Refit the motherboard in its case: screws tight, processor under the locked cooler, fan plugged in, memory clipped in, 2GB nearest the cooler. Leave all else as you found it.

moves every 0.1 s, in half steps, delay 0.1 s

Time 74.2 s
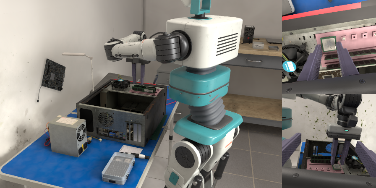C522 R527596647451500413413500549128e608559663 L496635623500600500594500467035e470570552

L500514500
L500512500
L500508500
L500506500
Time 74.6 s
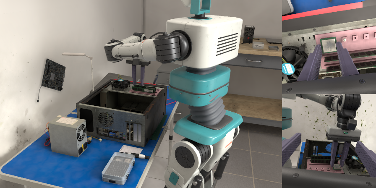C522 R527596647451500413413500549128e608559663 L496638623500600500594500467035e470571552

hold
hold
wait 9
L500500500500498500495
hold
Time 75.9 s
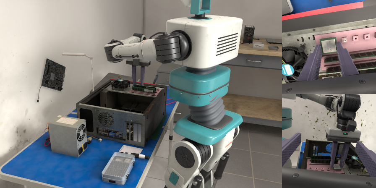C522 R527596647451500413413500549128e608559663 L496638623500600500594500467035e470572552

hold
hold
L500500500500500500495
hold
L500500500500500500495
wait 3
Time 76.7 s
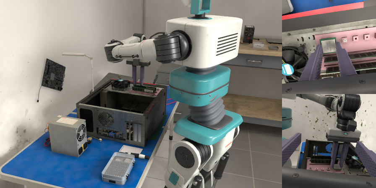C522 R527596647451500413413500549128e608559663 L496638623500600500595500468030e470572552

hold
L500496500
L500490500
L500484500
L499476498
L495456491
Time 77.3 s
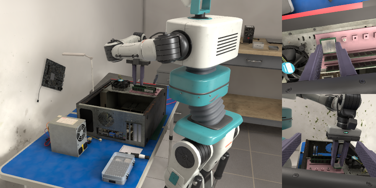C522 R527596647451500413413500549128e608559663 L496636623500600500595500468030e470571552

L485442477
L464456442
L445482408
L436500392
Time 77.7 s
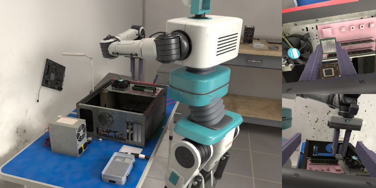C522 R527596648451500413413500549128e608559663 L492626616499600501595501468030e464567546

L437508389498502499500
L441514388
L444520390
L446540397
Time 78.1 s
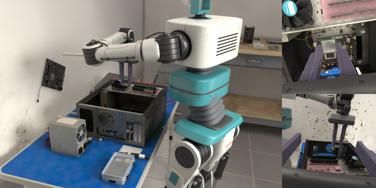C522 R527596647451500413413500549128e608559663 L478627592499600501594501467030e451568522

L454564410
L469592438
L483614465
L492622480
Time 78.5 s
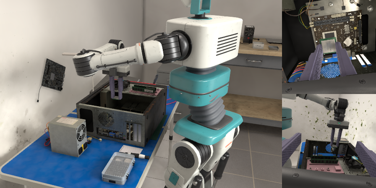C522 R527596647451500413413500549128e608559663 L468641574500600500594500467030e447573501

L493616483
L497598489
L498576494
L499554498
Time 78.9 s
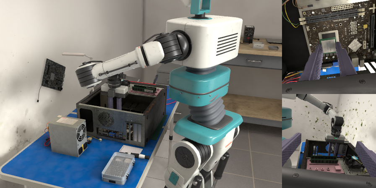C522 R526596647451500413413500549128e608559663 L467666570500600500594500467030e450583498

L500538500
L499520498
L500506500
hold
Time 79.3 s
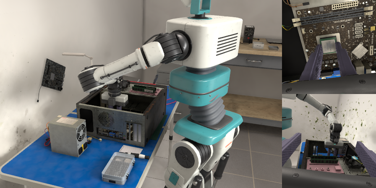C522 R527596647451500413413500549128e608559663 L467675570500600500594500467030e452587499

hold
L500502500
L502506499500498500500
L502508499
L500508500
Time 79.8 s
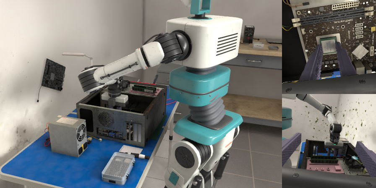C522 R527596647451500413413500549128e608559663 L467676570500600500595500467030e452587499

L500508500
L500508500
hold
hold
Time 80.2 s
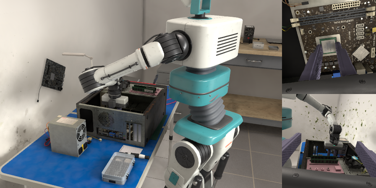C522 R527596647451500413413500549128e608559663 L467677570500600500595500468030e453588499

hold
hold
hold
hold
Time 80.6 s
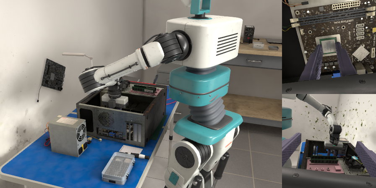C522 R527596647451500413413500549128e608559663 L467677570500600500595500468030e453588499

hold
hold
hold
hold
